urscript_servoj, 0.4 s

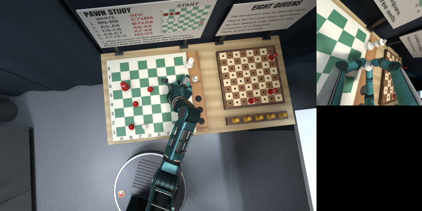R joints 5 23 81 33 -75 49, 673 -3 74, 77 -13 -63, 16 -91 39, 15, tips 0 -17 152, 12 7 151, -14 8 151. Torso joints 701. Base. Camera 419 56 1015, 12 3 -99, 26 -96 0
servoj([0.0867, 0.4043, 1.4056, 0.5726, -1.3140, 0.8528])
rq_move(229)
set_thumb([0.000, -0.017, 0.152])
set_index([0.012, 0.007, 0.151])
set_middle([-0.014, 0.008, 0.151])
set_torso([0.701])
set_base([0.000, 0.000, 0.0000])

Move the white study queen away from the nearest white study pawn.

servoj([-0.0200, 0.2631, 1.6265, 0.5152, -1.3384, 0.9714])
rq_move(254)
set_thumb([0.000, -0.012, 0.149])
set_index([0.009, 0.006, 0.150])
set_middle([-0.008, 0.004, 0.148])
